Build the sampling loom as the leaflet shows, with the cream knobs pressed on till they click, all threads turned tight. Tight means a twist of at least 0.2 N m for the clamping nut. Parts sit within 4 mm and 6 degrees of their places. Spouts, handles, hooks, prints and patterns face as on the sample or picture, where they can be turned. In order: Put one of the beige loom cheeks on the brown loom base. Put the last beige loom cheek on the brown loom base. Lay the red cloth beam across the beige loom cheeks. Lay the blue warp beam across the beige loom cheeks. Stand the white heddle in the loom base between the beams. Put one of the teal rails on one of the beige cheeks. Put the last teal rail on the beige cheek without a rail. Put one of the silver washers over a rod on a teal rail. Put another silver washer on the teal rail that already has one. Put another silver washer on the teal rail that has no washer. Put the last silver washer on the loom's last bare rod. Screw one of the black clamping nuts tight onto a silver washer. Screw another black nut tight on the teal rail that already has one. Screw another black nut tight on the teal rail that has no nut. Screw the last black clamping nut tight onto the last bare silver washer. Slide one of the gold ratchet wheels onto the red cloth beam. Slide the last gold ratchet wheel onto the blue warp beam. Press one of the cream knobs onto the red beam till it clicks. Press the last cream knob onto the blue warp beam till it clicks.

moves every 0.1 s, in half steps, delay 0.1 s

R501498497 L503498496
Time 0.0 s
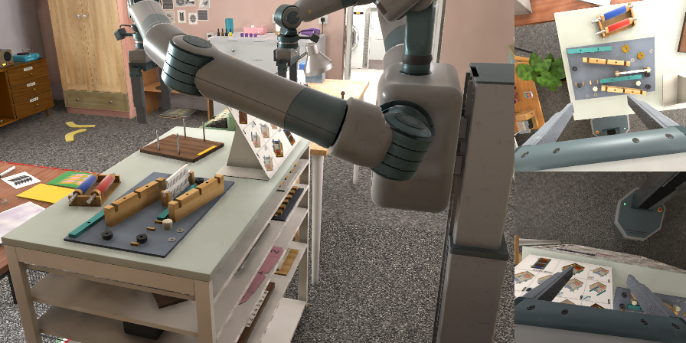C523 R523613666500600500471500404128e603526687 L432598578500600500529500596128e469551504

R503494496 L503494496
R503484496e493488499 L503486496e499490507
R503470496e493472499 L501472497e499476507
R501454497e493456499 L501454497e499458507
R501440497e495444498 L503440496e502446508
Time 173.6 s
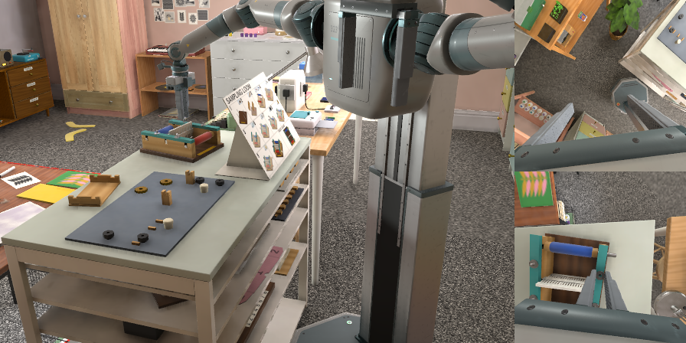C523 R421653758500600500550500587019e495547739 L547557460500600500455500589128e617529432

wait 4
R502498499
R502502499
R503506497
R503510497
R503510497
R504510499
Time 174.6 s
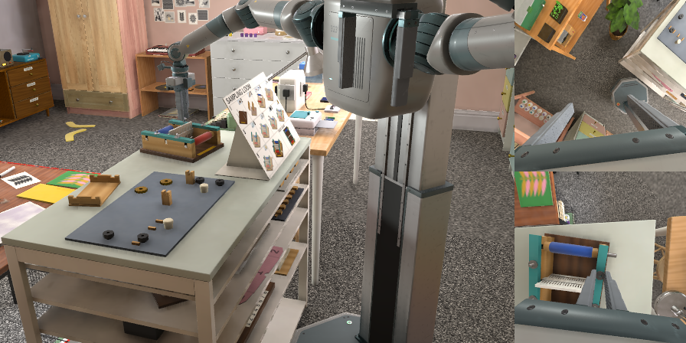C523 R421654758500600500550500587019e495548739 L547557460500600500455500589128e617529432

R502510499
R502512499
R502510499
hold
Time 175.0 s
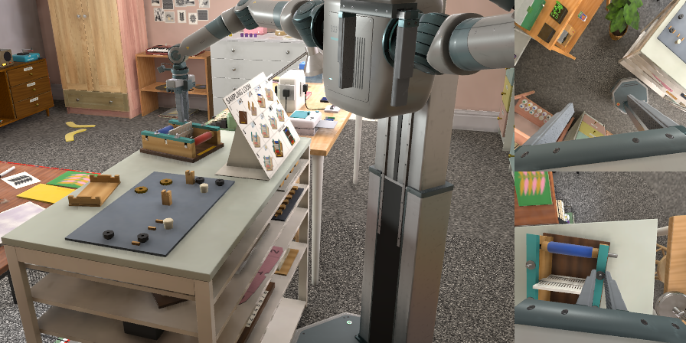C523 R421656758500600500550500587019e494548738 L547557460500600500455500589128e617529432

hold
hold
hold
R504498499500500500515
hold
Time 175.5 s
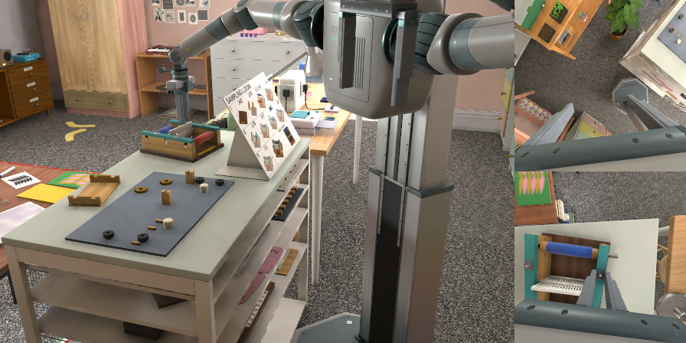C523 R421657758500600500550500587019e493549738 L547557460500600500455500589128e617529432

hold
R502496499
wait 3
R502476499500498500500
R502456493500496500500
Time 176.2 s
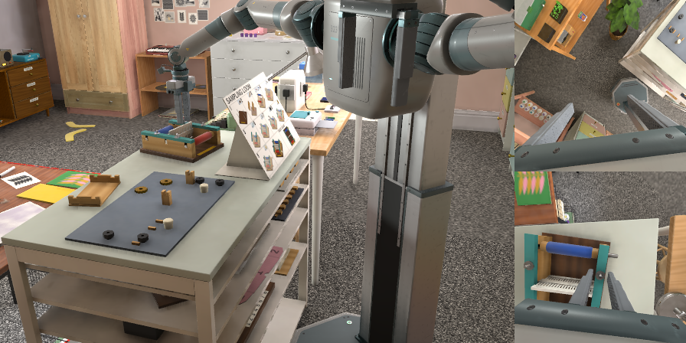C523 R421657758500600500550500587034e493549738 L547557460500600500455500589128e617529432

R499440466500488500500
R495438430500480500500
R490454391500476500500
R487470365500476500506
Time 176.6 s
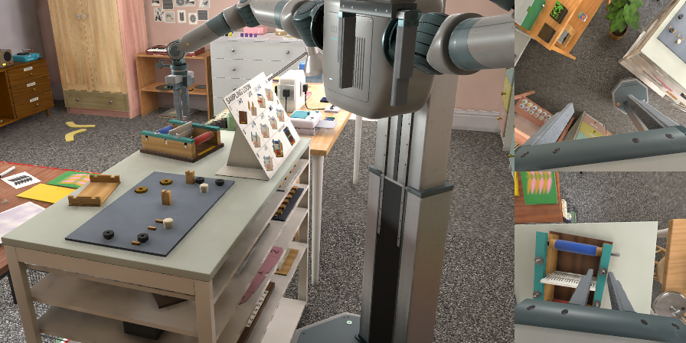C523 R420650754500600500545500589034e496546739 L547557460500600500455500589128e617529432

R484488351500478500500
R484498345500478500500
R484502345498478501500
R484502345498476501500
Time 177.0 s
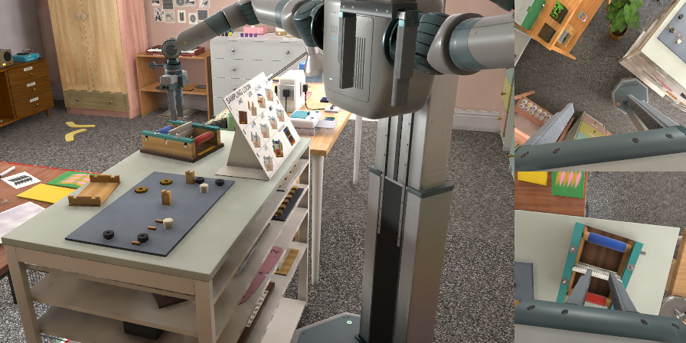C523 R418647733500600500534500594040e496545739 L547557460500600500455500589128e617529432

R484502345498476501500
R484504343498476501500
R484504343500476500500
R484504343500476500500e436536461
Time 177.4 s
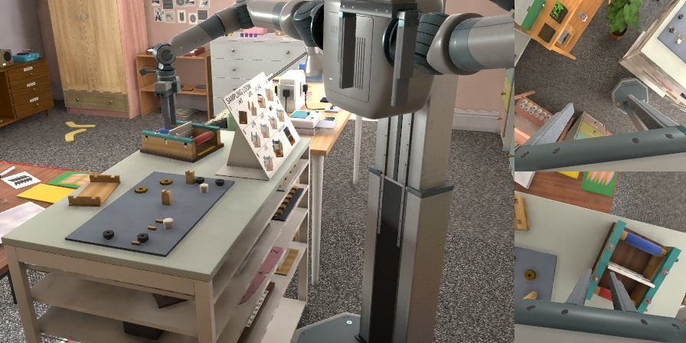C523 R415648710500600500522500597040e490549736 L547557460500600500455500589128e617529432

R484504345500476500500e429534455
R484504345498478501500e427532447
R484504345498478501500e422530440
R484502345500476500500e419534433
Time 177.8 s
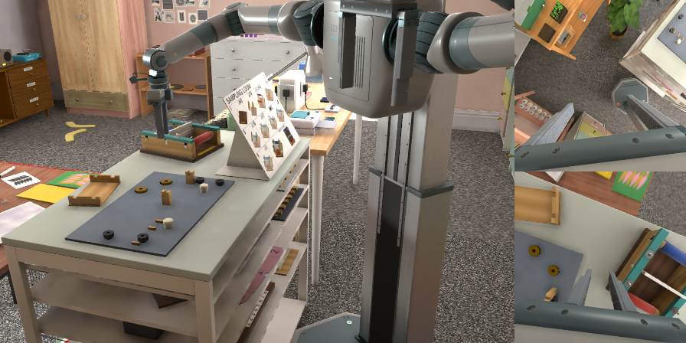C523 R412649686500600500510500600040e481554730 L547557460500600500455500589128e617529432

R484502345500476500500
R484504345500476500500
R484504345500476500500
R484504345500476500500
